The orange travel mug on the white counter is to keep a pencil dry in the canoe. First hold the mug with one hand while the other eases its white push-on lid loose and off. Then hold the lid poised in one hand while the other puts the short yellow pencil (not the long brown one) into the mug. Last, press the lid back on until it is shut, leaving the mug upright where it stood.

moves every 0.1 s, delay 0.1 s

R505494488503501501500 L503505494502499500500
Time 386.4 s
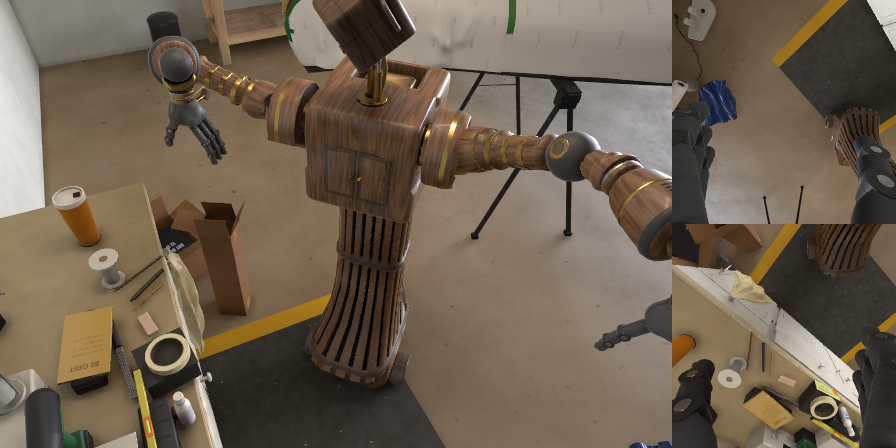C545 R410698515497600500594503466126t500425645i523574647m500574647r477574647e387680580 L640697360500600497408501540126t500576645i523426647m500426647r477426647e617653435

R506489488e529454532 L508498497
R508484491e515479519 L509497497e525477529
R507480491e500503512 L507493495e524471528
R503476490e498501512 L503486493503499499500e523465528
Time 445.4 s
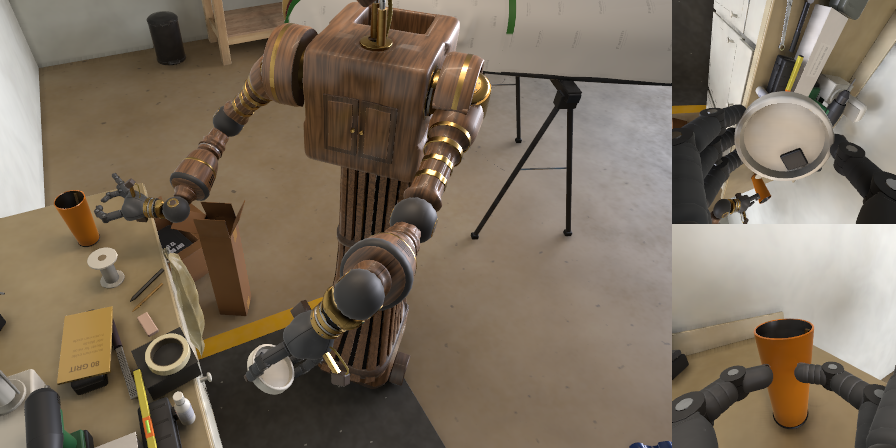C545 R331749517401500511511500599017t500482629i523603629m500516630r477602629e416726580 L477697357440579493437447443078t500549644i523459646m500453646r477458646e542688425

Rt500492508i500495504m500508508r500496504
Rt500474517i500486510m500526516r500486510
Rt500456517i500478514m500540516r500477515
Rt500452508i500478513m500544508r500477513
Rt500465500i500484508
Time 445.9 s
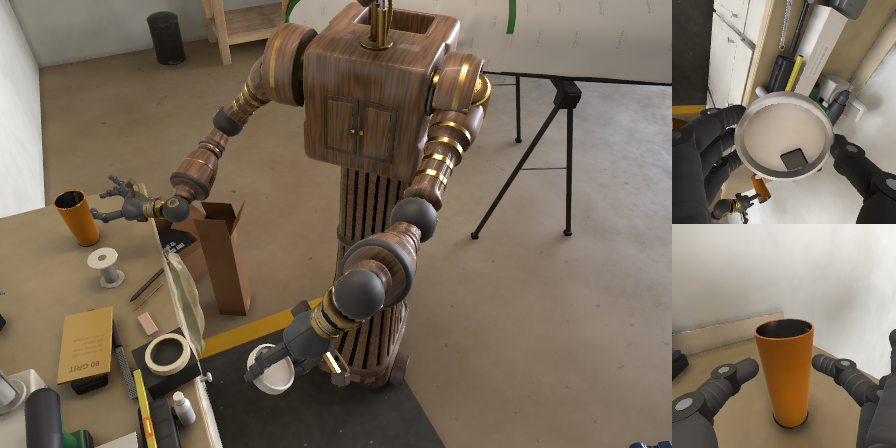C545 R331749517401500511511500599079t500452648i523586641m500548648r477586641e416726580 L477697357440579493437447443078t500549644i523459646m500453646r477458646e542688425

Rt500480497m500519498
Rr500497501
Rt500497499m500504499
R496504500t500504499i500495500m500495499r500494500
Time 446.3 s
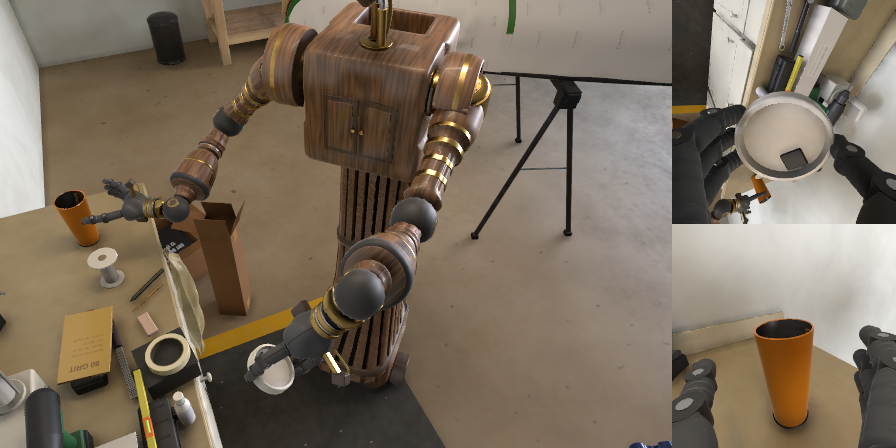C545 R331749517401500511511500599126t500425646i523574646m500574647r477575646e416726580 L477697357440579493437447443078t500549644i523459646m500453646r477458646e542688425

R494506501t500510499i500495500m500490499r500490500
R491509501i500495500m500496499r500495500
R486513502t500502500i500496500m500496500r500496500
R481517503t500501500i500495500m500498500
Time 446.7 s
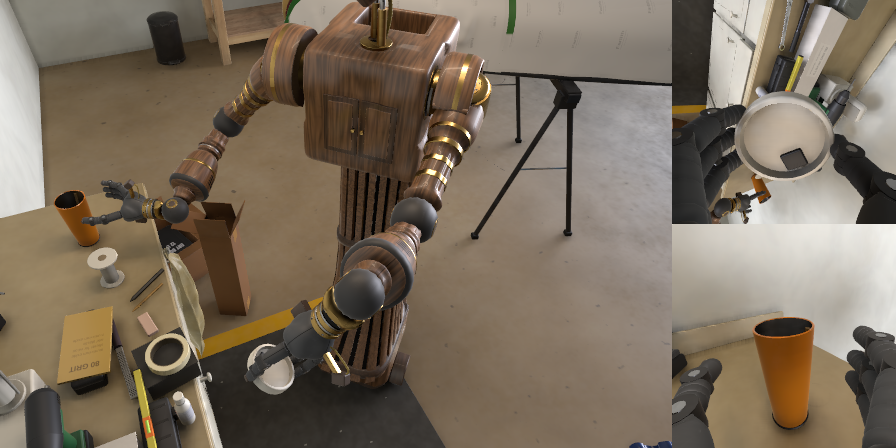C545 R330750517401500511511500599115t500433645i523569647m500566647r477566647e416726579 L477697357439579493437447443078t500549644i523459646m500453646r477458646e542688425

R478520503t500502502i500498501m500496501r500497501
R476521503t500516503i500493502m500490502r500491502
R476517503t500503500i500498500m500498500r500499500
R477513504t500513502i500492501m500494501r500494501
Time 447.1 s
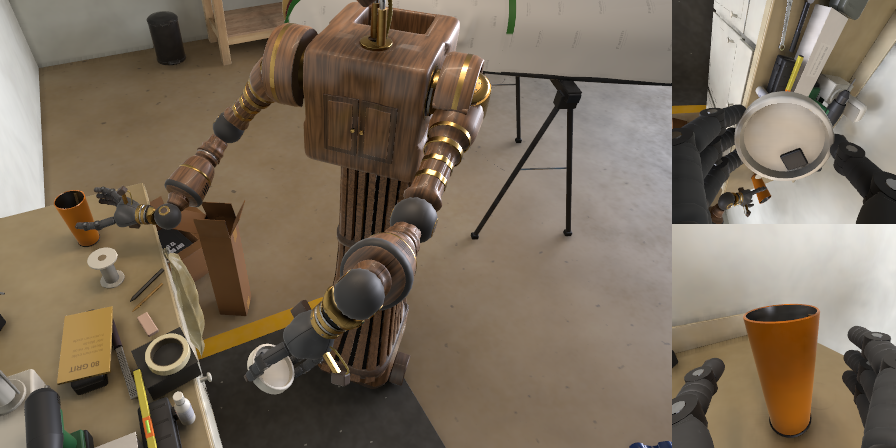C545 R322758518401500511511500599107t500436647i523564648m500562647r477562648e417729574 L477697357440579493437447443078t500549644i523459646m500453646r477458646e542688425

R478509504t500494498i500504499m500504499r500504499
R479507503i500503499m500505499
R482506502m500505499
R485504502t500496498r500502499
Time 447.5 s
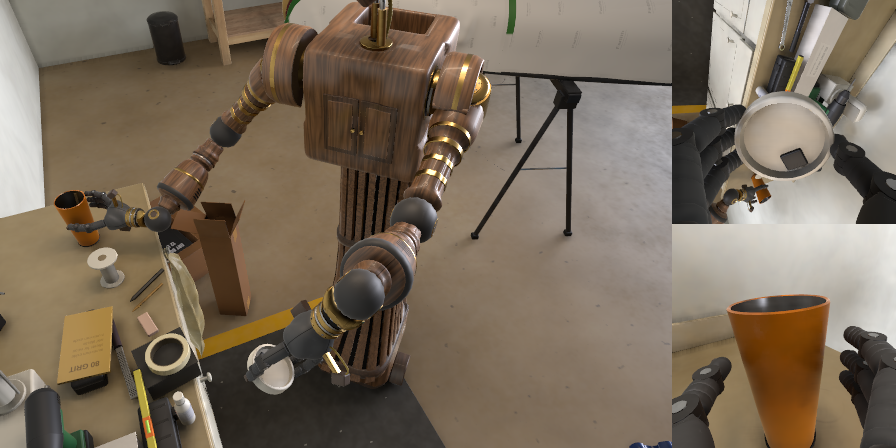C545 R313761519401500511511500599105t500438647i523563648m500561647r477562648e415729569 L477697357440579493437447443078t500549644i523459646m500453646r477458646e542688425

R488503503
R491503502
hold
R496503501
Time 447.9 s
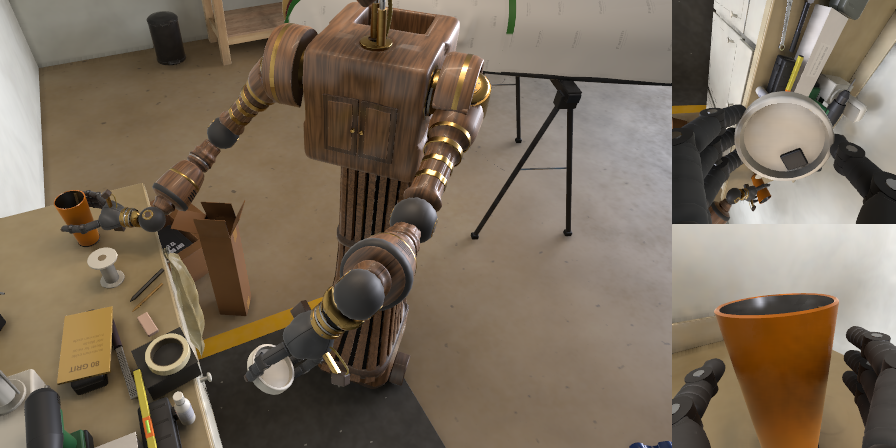C545 R309762520401501511511500599111t500435645i523563647m500563647r477564647e413729567 L477697357440579493437447443078t500549644i523459646m500453646r477458646e542688425

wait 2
Rt500507500i500496500m500496500r500495500
hold
Ri500496500m500496500r500495500
Ri500496500m500496500r500495500
Ri500496500m500496500r500495500
Rt500501500i500496500m500496500r500495500
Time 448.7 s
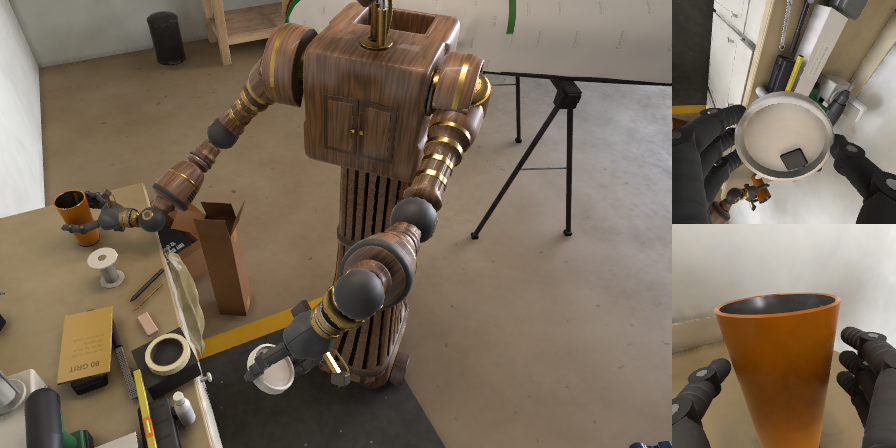C545 R310762519401501511511500599097t500441645i523556647m500556647r477555647e414729567 L477697357440579493437447443078t500549644i523459646m500453646r477458646e542688425

Rt500502500i500496500m500496500r500495500
Rt500503500i500496500m500495500r500495500
Rt500504500i500496500m500495500r500495500
Rt500504500i500496500m500495500r500495500
Rt500504500i500496500m500495500r500495500
Rt500504500i500496500m500495500r500495500
